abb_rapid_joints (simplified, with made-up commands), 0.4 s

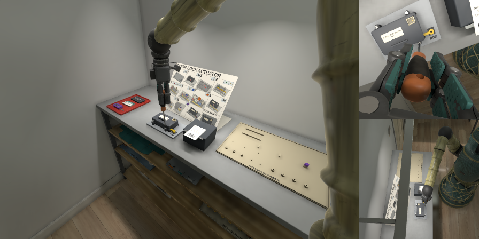R joints 151 3 23 91 -15 -63 114, 756 -53 197, 0 -1 -100, -100 -3 0, 31. Torso joints 483. Base. Camera 138 -16 491, 82 -14 -55, -17 -98 0
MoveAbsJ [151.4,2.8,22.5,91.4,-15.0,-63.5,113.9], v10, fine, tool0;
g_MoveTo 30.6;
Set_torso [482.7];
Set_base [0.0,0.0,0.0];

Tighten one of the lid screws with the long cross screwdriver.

MoveAbsJ [148.1,9.1,31.0,90.4,-25.5,-67.3,87.3], v100, fine, tool0;
g_MoveTo 0.3;
Set_base [0.1,0.0,0.0];
